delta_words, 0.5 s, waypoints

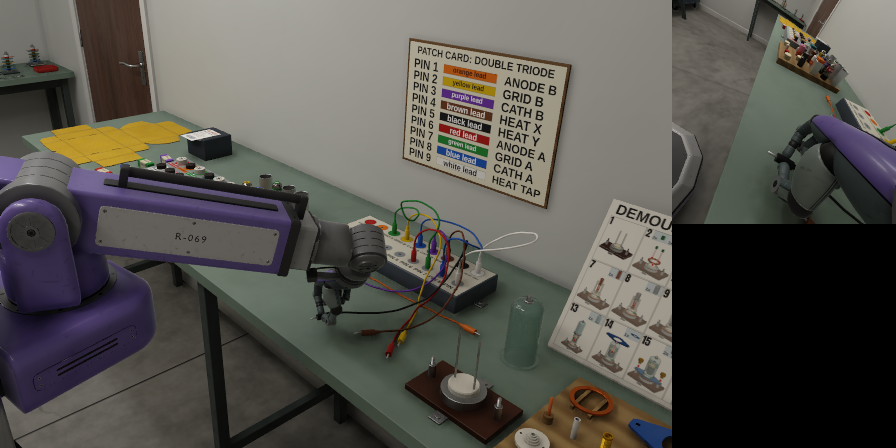R -18 681 987, -10 99 -9, -33 5 94, 0, tips 18 37 103, 20 59 104, 7 32 70, -8 28 64, -17 31 56. Base. Camera 708, 0 43 90, 100 -1 0

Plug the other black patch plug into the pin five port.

R right 66 up 129 away 73 tipaway 5 ccw 3 tipright 19t501504498i500495498m500500501r500500499l501500501
